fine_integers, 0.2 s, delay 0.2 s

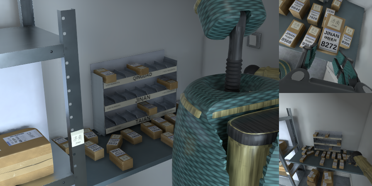R 709 -557 133, 45 11 -89, 24 -97 0, 57. Base. Camera -758 665 910, 85 -40 -35, -43 -90 -1
70920,-55716,13329,-29733,-3540,-7313,5723,0,0,0

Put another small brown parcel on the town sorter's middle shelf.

74130,-46591,16773,-29829,-3279,-7298,4779,-6,1,-5
